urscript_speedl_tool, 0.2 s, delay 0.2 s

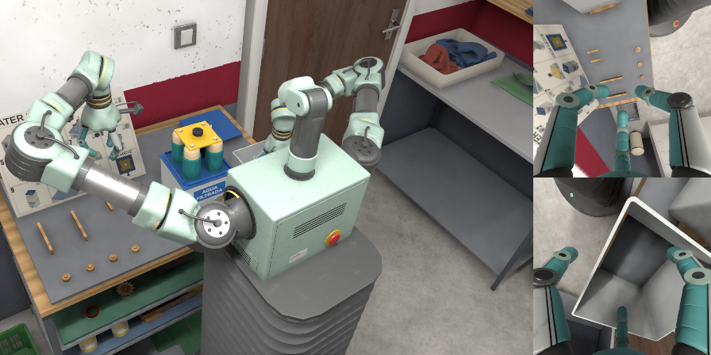R 151 1121 1222, 0 100 0, -57 0 82, 135, tips 0 -75 146, 65 37 147, -66 38 147. L -318 911 1023, 0 100 0, 77 0 -64, 43, tips 0 30 146, 25 -15 146, -26 -14 146. Base. Camera 2065, 7 68 73, 99 -11 0

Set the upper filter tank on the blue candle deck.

speedl(in_tool([0.000, 0.000, 0.002, 0.00, 0.00, 0.00]), a=5) # right
rq_move(0) # right
set_thumb([0.000, -0.037, -0.025]) # right
set_index([0.018, 0.008, -0.017]) # right
set_middle([-0.017, 0.012, -0.017]) # right
speedl(in_tool([0.000, 0.000, 0.000, 0.00, 0.00, 0.00]), a=5) # left
rq_move(177) # left
set_thumb([0.000, 0.000, 0.000]) # left
set_index([0.000, 0.000, 0.000]) # left
set_middle([0.000, 0.000, 0.000]) # left
set_base([0.000, 0.000, 0.00])
